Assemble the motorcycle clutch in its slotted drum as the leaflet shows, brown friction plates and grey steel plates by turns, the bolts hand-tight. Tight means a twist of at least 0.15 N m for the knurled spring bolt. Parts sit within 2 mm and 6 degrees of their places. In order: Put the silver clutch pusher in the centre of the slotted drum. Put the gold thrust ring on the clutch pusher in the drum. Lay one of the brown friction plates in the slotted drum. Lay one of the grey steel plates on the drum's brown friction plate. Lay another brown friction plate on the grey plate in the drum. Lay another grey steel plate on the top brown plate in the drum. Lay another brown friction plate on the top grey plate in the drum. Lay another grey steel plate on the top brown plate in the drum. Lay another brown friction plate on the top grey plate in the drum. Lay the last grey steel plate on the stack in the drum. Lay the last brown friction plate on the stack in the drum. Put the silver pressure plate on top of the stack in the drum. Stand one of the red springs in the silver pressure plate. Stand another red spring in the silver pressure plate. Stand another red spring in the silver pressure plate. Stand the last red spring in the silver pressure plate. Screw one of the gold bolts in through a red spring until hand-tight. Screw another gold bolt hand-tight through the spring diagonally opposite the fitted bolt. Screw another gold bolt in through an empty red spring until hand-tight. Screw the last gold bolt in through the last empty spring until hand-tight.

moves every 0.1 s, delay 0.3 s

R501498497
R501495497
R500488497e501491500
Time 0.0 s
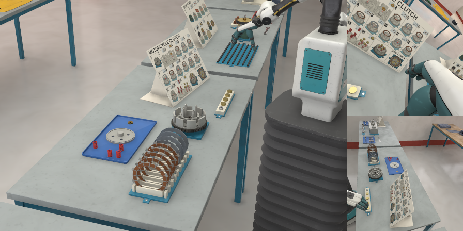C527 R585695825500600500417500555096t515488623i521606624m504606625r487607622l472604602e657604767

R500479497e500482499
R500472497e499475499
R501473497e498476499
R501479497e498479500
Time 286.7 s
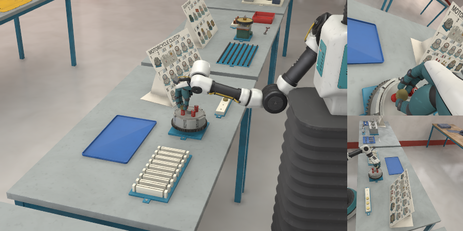C527 R508726716499600499458501591016t515530624i524560625m505561625r490541558l479540552e598698679

R502498498500549499500
R502498498500542499500
R502498498500527499500
hold
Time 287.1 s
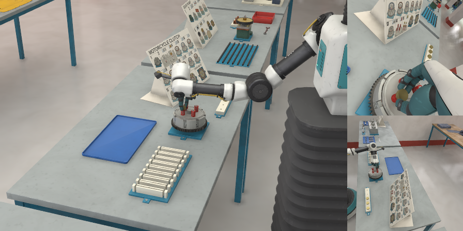C527 R509726717499600500536500593016t515530624i524560625m506561625r490542556l478542551e581685677

hold
hold
R501498498499498499500t501515496i498492497m500492497
R501498498500495499500t500504499i499498499m500498499
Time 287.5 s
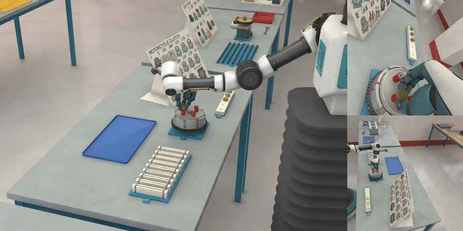C527 R509726717499600501563500578016t515530624i524560625m506561625r490543556l478542551e572673679

R501498498500488500500t500499500i500501500m500501500
R501498498500478500500t500497500i500503500m500503500
R501498499500464500500t499496500i500503500m500504500
R501498499500453500500
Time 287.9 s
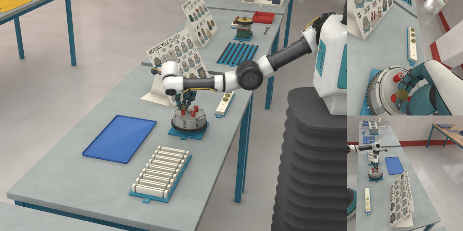C527 R509726717500600500560500580017t516529624i524561626m506562625r490543556l478542551e572673679

R501498499500445500500t499499500
R501498499500440500500i500503500r500499501l500499501
R501498499501439501500t500501500r500499502l500500503
R501498499501439501500r500498506l500499504
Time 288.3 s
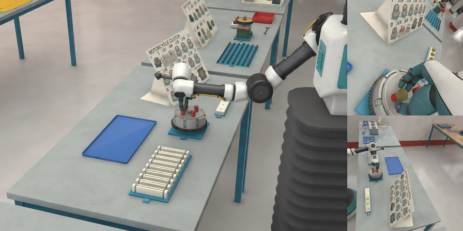C527 R509726716500600499513501599025t515525624i524564626m506566625r490543556l478542551e582686677

R501498499500439501500i499501500r500499504l501498506
R500498499500439500500r500498506
R500498498500439500500r500499505l500499502
R500498498500440500500l500500502
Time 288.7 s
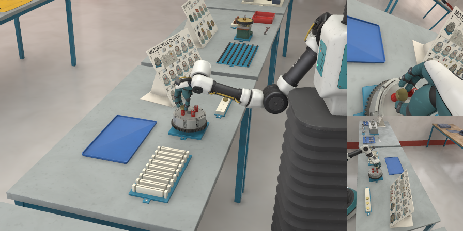C527 R509726716500600500436500577026t515526624i524567626m506566626r490541560l478541554e598698679

R501498498499440500500m501501500
R501498499499439500500r500500501
R501498499498439500500
R501498500498440500500l501499501
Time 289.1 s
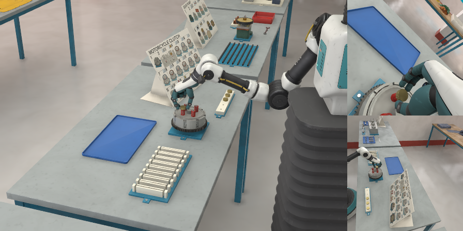C527 R509726716501600501400500506026t515526624i523567626m506566626r490540565l478540558e606701694

R501497500498441500500
R501497500499443500500
R501496499499455499500
R502497498499475499500
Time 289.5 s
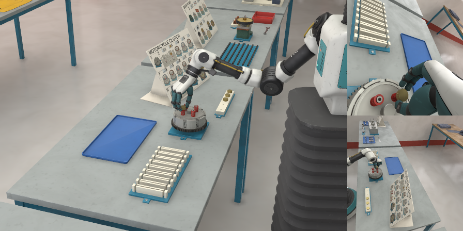C527 R509726716500600501427501431026t515526624i523567626m507567626r490540566l479539560e601693710

hold
hold
R501497499500500500500t500501500
hold
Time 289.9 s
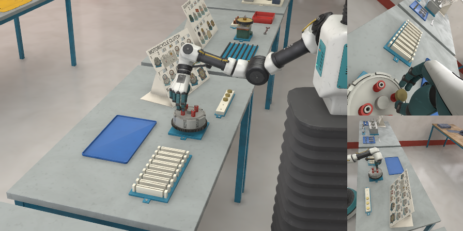C527 R509726716500600500470500405026t515526625i523567626m507567626r490540566l479539560e586681711

R500498499
Rt500505500i500494500m500495500
R501498499500501500500m500494500
R500498499500502500500t500501500i500494500
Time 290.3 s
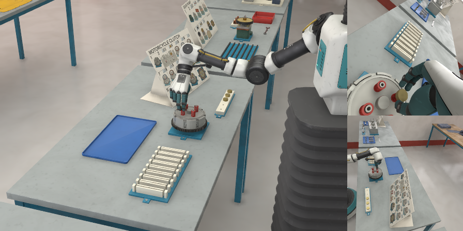C527 R509726716500600500471500404026t515526625i523567626m507567626r490540566l479539560e586681711

R500498498500504501500i500494500m500494500
R500498498500507501500t500508498i500496499m499497499l500500499
R501498499500515500500t501522493i499492497m499492496r500500498l500501498
R501499499500525500500t503535486i498487494m499488493r500500497l501500497
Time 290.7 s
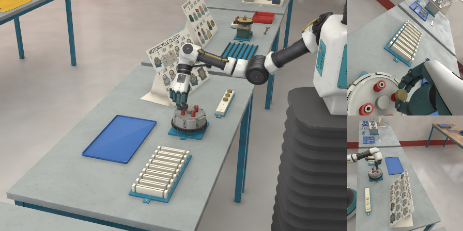C527 R509726716500600500469500405020t515527625i524562626m507563626r490540566l479539560e586681711

R501499499500539500500t505537484i497485493m499486492l501500497
R500498498500550500500t505535485i497484493m499486493r500500497l501500497
R500498497500557500500r500500497
R500498497500559501500l500500498
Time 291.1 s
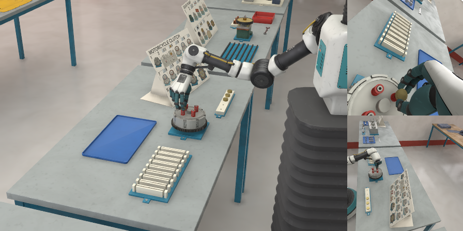C527 R509726716500600500446500416016t514530624i525560625m506561625r490540564l479539558e591685712

R499498497501561501500i496484494r500500497l500500498
R499498498501561500500
R499498498500561500500t507534486m500485493r500501497l500501498
R499498498500561500500
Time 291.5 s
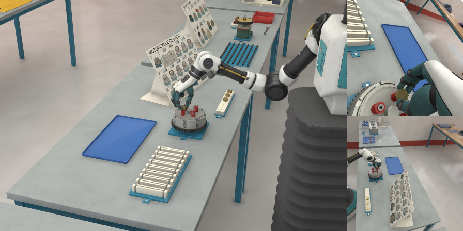C527 R509726716500600500403500476015t513530624i525560625m505561625r490540561l479539555e605697707

R499498498501561500500
R499498498501561499500t508534485r500501499l500501499
R500498499501555499500
R500498499501546499500
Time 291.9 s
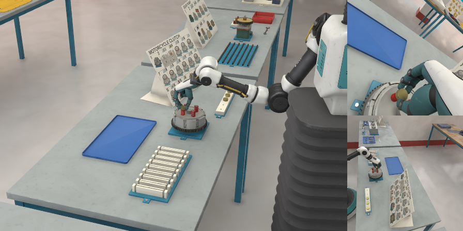C527 R509726716499600499417500555015t512530624i524560625m505561625r490541558l479540553e605701688

R501497500501537499500t515533486m499482492r499501499l500501499
R502497500500529499500
R502497500500518500500t520533486m500481491r499501499
R502497499
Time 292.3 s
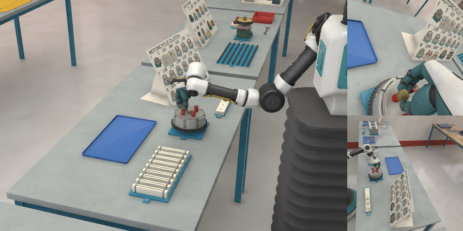C527 R508726716499600500471500596014t506532623i524557625m506563626r490541557l478541552e594696677

R502497499500503500500
Rt520534485i496485493r500501499
hold
R501497499500500500500t513521493i497490496m498489495
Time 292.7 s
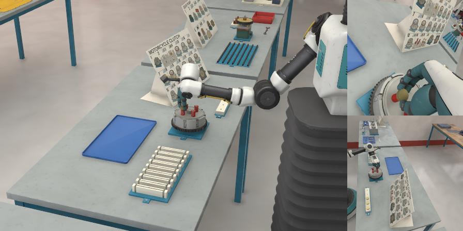C527 R508726716500600500491500600014t507532623i525558625m507562625r490542556l478542551e589692676

R501497499500499500500t502504499i499498499m500498499r500499500
R501497499500498500500t500498500i500502500m500502500
R501497499500496500500t500496500i500504500m501504500
R501498499500488500500t502494500i500507500m500506500r500500502l500499501
R501499498500472499500t506495500i499508500r500500504
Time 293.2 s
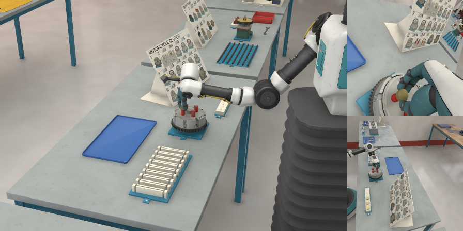C527 R508726716500600500491500600015t507531623i526559625m507563626r490543556l478542551e589692676

R501500498500459500500t506498501i499505501m499502500r500499507l501498505
R501498499500453500500t505500501i498502501m499499500l501499503
R501498499500458501500t503501501r500500504l501499506
R501498499500475501500r500500502
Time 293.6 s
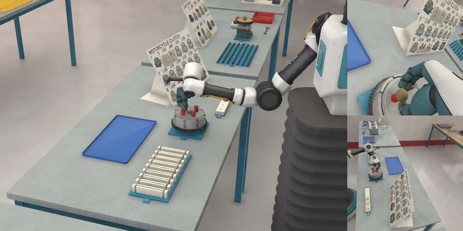C527 R508726716500600500473500596027t509525623i525566625m507569626r490542558l478541552e592695677

R501498499500490500500r500500502l500499504
Rt501501500l500500502
Rr500500502
Rr500499501
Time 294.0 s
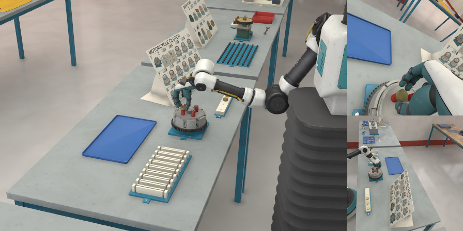C527 R508726716500600500428500570027t514525625i524568626m507568626r490541564l479539558e601700682

hold
hold
R501499500
R501499500
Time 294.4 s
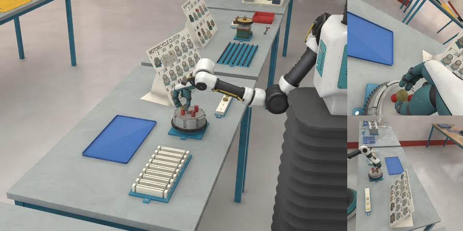C527 R508726716500600500427500568027t515526625i524568626m507568626r490540566l478539560e601700682

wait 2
R501499499500501500500t500506500i500493500m500494500
hold
R501499499500502500500t500501500i500493500m500494500
R501498500501503501500i500493499m500494499
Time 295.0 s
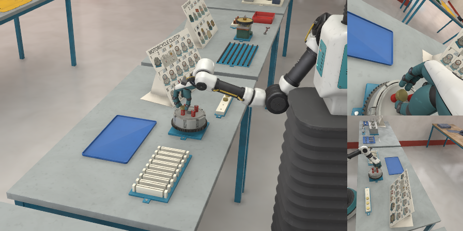C527 R508726716500600500427500569026t515526625i524567626m507568626r490540566l478539560e601700683

R501498500501505501500t501510497i499495498m500496498
R501499499500507500500t502524492i498490496m499491495r500501498l501500498
R501498499500512500500t504536486i497486494m499487493r500500497
R501498499500516500500t505536485i497484494m499485493l501500497
